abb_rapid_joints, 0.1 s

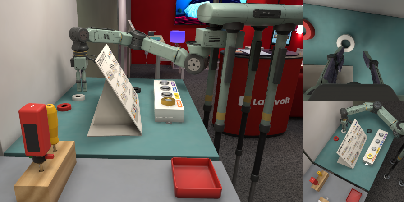R joints 25 105 -88 75 104 -96 45, 804 142 60, 0 -1 -100, 12 -99 1, 54. Torso joints 603. Base. Camera 479 1314 413, -1 -94 -34, -100 0 3
MoveAbsJ [25.0,105.3,-87.5,75.4,104.1,-96.5,44.8], vmax, fine, tool0;
g_MoveTo 53.9;
Set_torso [603.3];
Set_base [0.0,0.0,0.0];

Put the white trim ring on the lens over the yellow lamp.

MoveAbsJ [24.0,105.5,-87.6,74.0,104.2,-96.8,46.3], vmax, fine, tool0;
g_MoveTo 60.9;
Set_base [0.0,-0.1,0.0];
